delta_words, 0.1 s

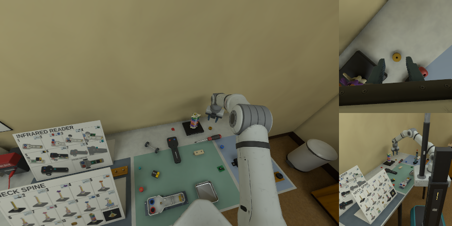R 319 701 605, 12 99 12, 89 -6 -45, 42. Base. Head 50 46. Camera 796, 0 72 69, 100 0 0

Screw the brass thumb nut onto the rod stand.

R right 1 down 36 near 11 tipnear 6 cw 2 tipleft 6 B500500500
